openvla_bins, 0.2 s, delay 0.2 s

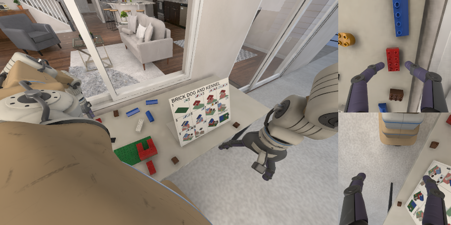R 249 164 384, 0 67 74, -74 -50 45, 126, tips 0 -74 146, 0 74 147. L -507 40 759, 0 67 75, -55 -62 55, 45, tips 0 31 146, 0 -31 146. Base. Head 42 48. Camera 639, 0 -67 -75

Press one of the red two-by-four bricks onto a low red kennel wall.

128 128 128 128 128 128 255 128 128 128 128 128 128 128 132 131 127 127 127 74 128 125 128 128 132 128 128 128 128 128 128
